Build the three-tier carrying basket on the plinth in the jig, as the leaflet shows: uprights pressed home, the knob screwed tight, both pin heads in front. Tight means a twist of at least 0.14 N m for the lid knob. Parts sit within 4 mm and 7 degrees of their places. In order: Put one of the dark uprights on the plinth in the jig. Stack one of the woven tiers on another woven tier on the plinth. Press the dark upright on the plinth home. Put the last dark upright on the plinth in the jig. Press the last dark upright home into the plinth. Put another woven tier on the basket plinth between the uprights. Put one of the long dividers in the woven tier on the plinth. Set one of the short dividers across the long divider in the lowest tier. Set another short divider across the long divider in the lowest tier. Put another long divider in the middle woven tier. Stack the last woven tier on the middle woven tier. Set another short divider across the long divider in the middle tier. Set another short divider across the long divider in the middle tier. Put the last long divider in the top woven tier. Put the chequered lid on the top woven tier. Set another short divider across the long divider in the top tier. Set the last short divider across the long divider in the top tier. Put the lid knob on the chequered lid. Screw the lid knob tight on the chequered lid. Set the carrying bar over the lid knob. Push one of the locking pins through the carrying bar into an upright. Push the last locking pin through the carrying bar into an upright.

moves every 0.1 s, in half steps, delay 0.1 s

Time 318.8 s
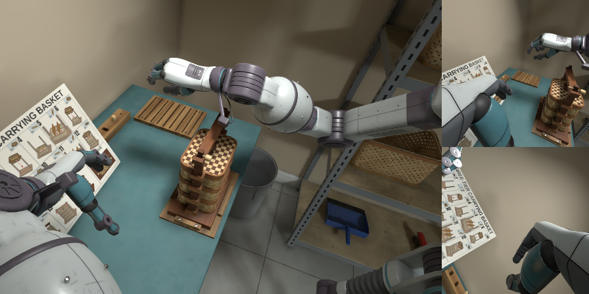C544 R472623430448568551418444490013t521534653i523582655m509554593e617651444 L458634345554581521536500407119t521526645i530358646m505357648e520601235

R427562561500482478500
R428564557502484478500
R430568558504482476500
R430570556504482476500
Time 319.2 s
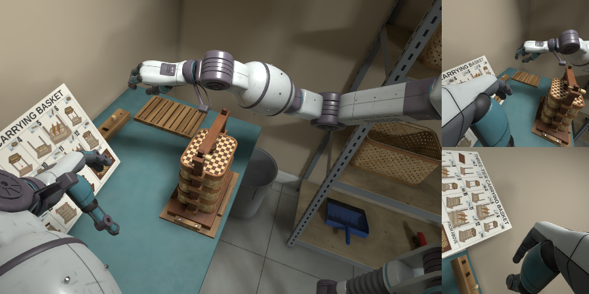C544 R459635441453575547412457480013t521534653i523581655m509554593e610641453 L458634345554581521536500407119t521526645i530358646m505357648e520602235

R432570556506482477500
R433574552508480477500
R433576550508480477500
R434576546510480477500
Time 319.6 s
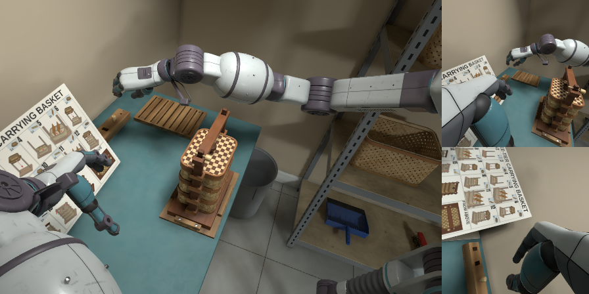C544 R443652453461580545410477464013t521534653i523581655m509554593e598630456 L459634345554581521536500407119t521526645i530358646m505357648e520602235

R441572541512482478500
R452566537511484480500
R465558527508488485500
R479550517506494491500
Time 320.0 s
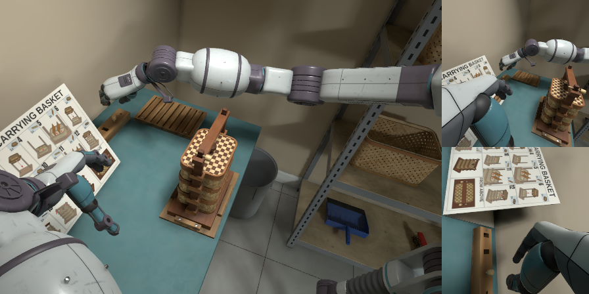C544 R430667462468582547413494451013t521534653i523581655m509554593e582620451 L458635345554581521536500407119t521526645i530358646m505357648e520602235

R492538509
R499524504
R500512500
hold
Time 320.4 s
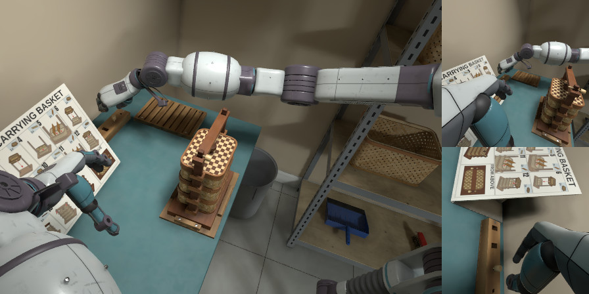C544 R428675464470582549414499449013t521534653i523581655m509554593e577618446 L458635345554581521536500407119t521526645i530358646m505357648e520602235

R500502500502498500500
hold
R502502500500500500500
hold
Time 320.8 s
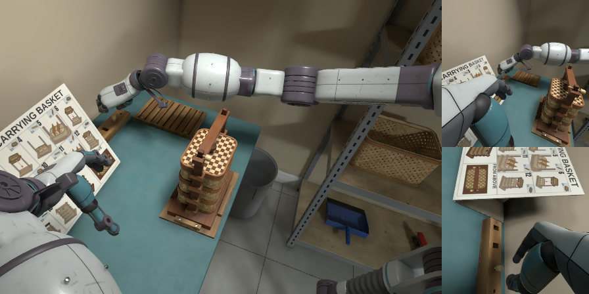C544 R428676464470582549415499448013t521534653i523581655m509554593e577618446 L458634345554581521536500407119t521526645i530358646m505357648e520602235

hold
R500510500
R500522500
R500536498
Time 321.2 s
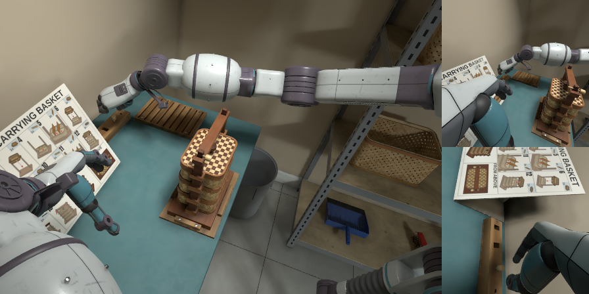C544 R428677464470582549414499448013t521534653i523581655m509554593e577619446 L459634345554581521536500407119t521526645i530358646m505357648e520602235

R498542500
R500536500
R500522500
R500510500
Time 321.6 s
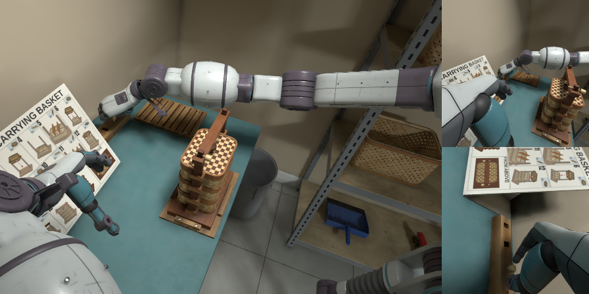C544 R428685464470582549414499448013t521534653i523581655m509554593e576621443 L458635345554581521536500407119t521526645i530358646m505357648e520602235

hold
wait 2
Rt500503500i500498500
Rt500504500i500496500
Rt500504500
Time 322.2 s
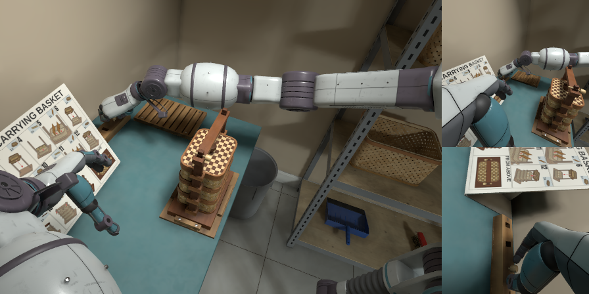C544 R428686464470582549414499448013t521535653i523581655m509554593e576621443 L458634345554581521536500407119t521526645i530358646m505357648e520602235

Rt500504500i500496500
Rt500504500i501496500
Ri501496500
Rt500504500i501496500
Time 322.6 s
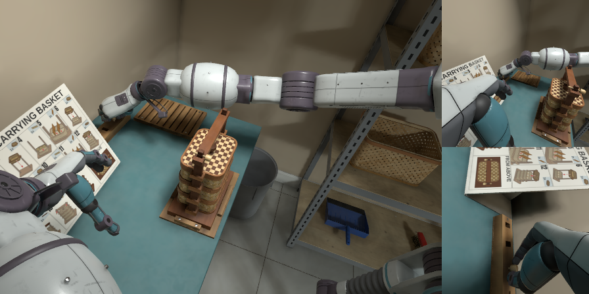C544 R428686464470582549414499448004t522541653i524576655m509554593e576621443 L458634345554581521536500407119t521526645i530358646m505357648e520602235

Rt500504500i500495500
Rt499500500i500499500
Rt500503499i500496499m500500499
Rt501506498i501494498m500499496
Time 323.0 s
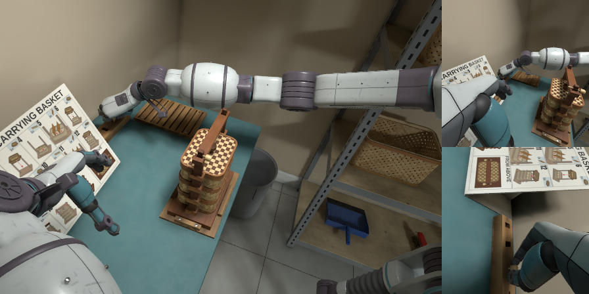C544 R428686464470582549414499448002t521541653i524574655m509554593e576621443 L459634345554581521536500407119t521526645i530358646m505357648e520602235

Rt501503499i501496499
R500494500t501504499i501495499m500500496
R500484500m500500496
R500468500
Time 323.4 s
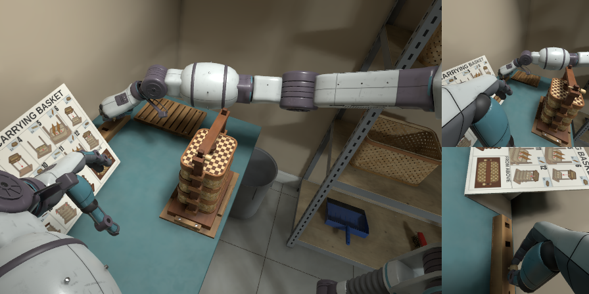C544 R428686464470582549414499448001t522542653i524573655m509553589e576621443 L458635345554581521536500407119t521526645i530358646m505357648e520602235

R500452500t500505499m500501497
R505444497498502502500
R513444492495506505500
R529442484492512511500
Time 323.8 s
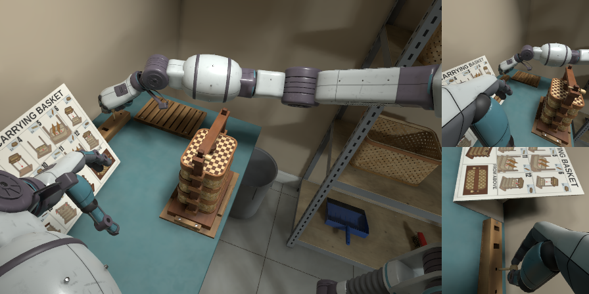C544 R428677464469582549414498449001t521542653i524573655m509554585e578619446 L458634345554581521536500407119t521526645i530358646m505357648e520602235

R544436477489520516500t501505499i501494498m500500499
R555428470489524520500t501506498m500500498
R561424463488526522500t501507498i501493498m500501497e573544524
R566422458488526524500t501509498i501492498m500500497e571546511
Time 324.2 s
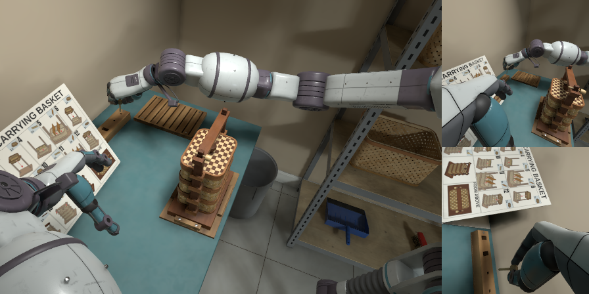C544 R438661458466582547409483463001t521542653i524573655m509555583e590626453 L458634345554581521536500407119t521526645i530358646m505357648e520602235

R568424456490526525500i501491497m500501497e565552496
R568426456492528523500t501510497e557556485
R570432453494528523500
R573434451494526523500m500500499
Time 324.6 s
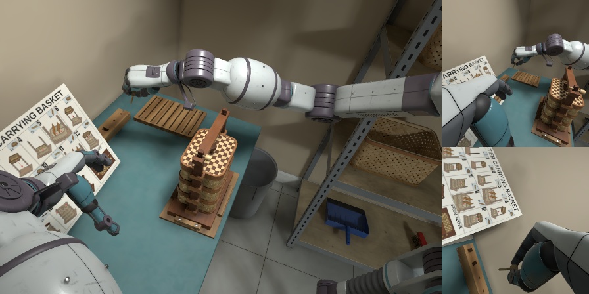C544 R451646450461579547408467480001t521543653i524572655m509556580e604636454 L458634345554581521536500407119t521526645i530358646m505357648e520602235

R573434449496526524500
R575438447498526524500
R576444441500526522500
R576448441500526522500e524548449
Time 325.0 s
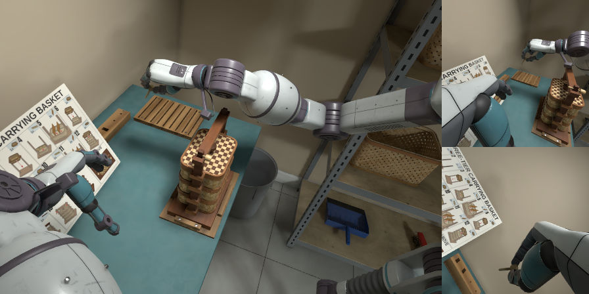C544 R469630438456573552414448501001t521543653i524573655m509556579e613648447 L459634345554581521536500407119t521526645i530358646m505357648e520602235

R577452437502524523500
R581458438505522521500
R583464436505522521500
R584468434506522523500e528544440
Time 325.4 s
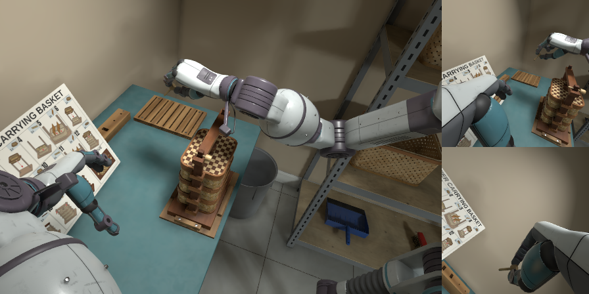C544 R485620426453565560425435513001t521543653i524573655m509556579e619658436 L458635345555581521536500407119t521526645i530358646m505357648e520602235

R585474435508520524500e534540443
R589484435510520524500e545540446
R593492438512520526500e557538448
R592502444514518529500e571532459
